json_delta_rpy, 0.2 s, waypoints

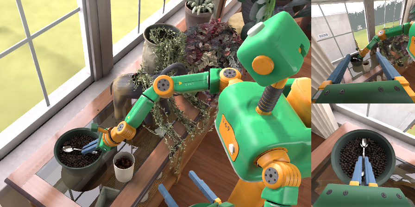R 580 -209 81, 66 -24 -71, -33 -94 1, 6. L 344 150 404, 29 -94 -17, -96 -28 -8, 80. Camera 524 484 1089, -20 -65 -73, -97 22 7

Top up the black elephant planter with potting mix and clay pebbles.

{"right": {"position": {"x": -0.2, "y": -0.3, "z": -6.6}, "rotation": {"roll": -0.2, "pitch": -0.6, "yaw": 0.0}, "grip": 0.00}, "left": {"position": {"x": 0.0, "y": 0.1, "z": 0.0}, "rotation": {"roll": 0.0, "pitch": -0.1, "yaw": 0.0}}}
